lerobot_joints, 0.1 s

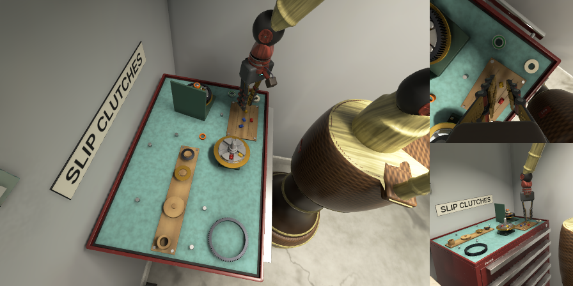R joints 0 4 33 111 0 32 44, 474 -2 50, 0 0 -100, -69 -72 0, 22. Torso joints 310. Camera 452 542 609, 11 -51 -85, -94 -33 8
{"j1.pos": 0.3, "j2.pos": 4.1, "j3.pos": 32.7, "j4.pos": 110.8, "j5.pos": -0.3, "j6.pos": 32.1, "j7.pos": 43.8, "grip.pos": 17, "t1.pos": 310.0}

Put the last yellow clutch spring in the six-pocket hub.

{"j1.pos": 0.3, "j2.pos": 4.3, "j3.pos": 32.8, "j4.pos": 110.7, "j5.pos": -0.4, "j6.pos": 31.9, "j7.pos": 43.2, "grip.pos": 17, "t1.pos": 310.0}
